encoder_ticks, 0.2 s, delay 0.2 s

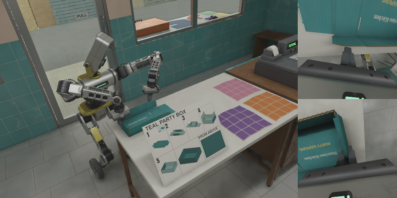R joints 127 14 -128 92 -51 67 65, 451 -65 879, 0 0 -100, -14 -99 0, 8. L joints 120 64 -113 117 115 -78 34, 372 219 884, -3 -26 -96, -25 -93 26, 0. Torso joints 267. Base. Camera 1429 -540 1732, -69 49 -54, 63 77 -10
3498,2213,588,3093,1464,2811,2784,8,3414,2778,767,3381,3354,1158,2438,0,267,0,0,2048

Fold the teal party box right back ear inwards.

3492,2212,585,3096,1459,2802,2783,6,3399,2772,758,3336,3351,1152,2463,0,267,0,0,2048
